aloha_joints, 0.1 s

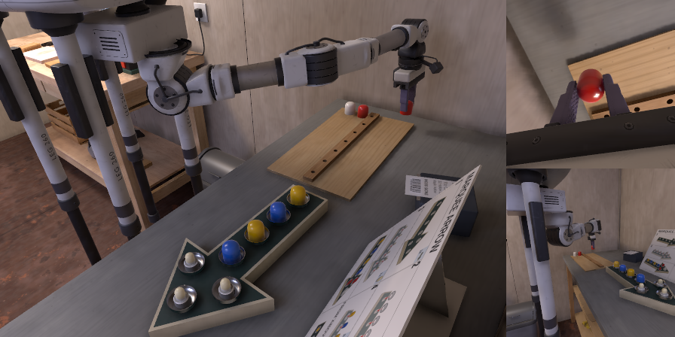R joints -22 96 -95 45 -87 89 -96, 747 485 88, 9 -2 -100, -29 -96 -1, 34. Torso joints 611. Base. Camera 831 -654 597, -42 72 -56, 89 46 -7
[-0.390, 1.669, -1.659, 0.791, -1.523, 1.559, -1.673, 0.31, 0.611, 0.000, 0.000, 0.000]

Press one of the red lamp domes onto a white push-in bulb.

[-0.273, 1.716, -1.639, 0.976, -1.505, 1.589, -1.597, 0.00, 0.611, 0.000, 0.000, 0.000]
